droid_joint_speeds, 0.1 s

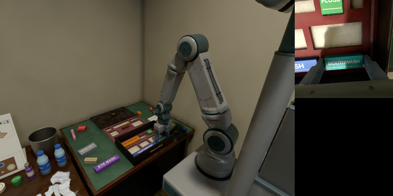R joints -9 22 -8 141 9 18 -7, 376 8 29, 0 -1 -100, 1 -100 1, 78. Torso joints 447. Base. Camera -130 566 638, 69 -59 -41, -64 -77 2

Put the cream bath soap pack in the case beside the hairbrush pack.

[-0.06, -0.16, -0.07, 0.00, -0.05, 0.15, 0.05, 0.20, 0.000, 0.000, 0.000, 0.00]
